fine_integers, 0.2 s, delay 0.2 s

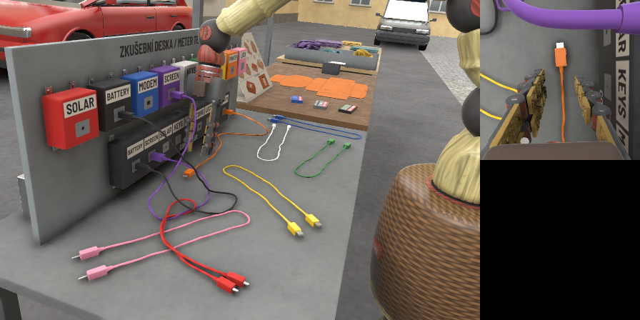R 681 -103 69, 7 24 -97, 96 -29 -1, 40. Base. Camera 539 814 435, 3 -92 -39, -99 -7 8
68112,-10258,6908,-23849,-17710,-2989,4002,0,0,0

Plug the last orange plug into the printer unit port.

68267,-10008,6088,-23852,-17708,-2990,2502,-3,-4,-1
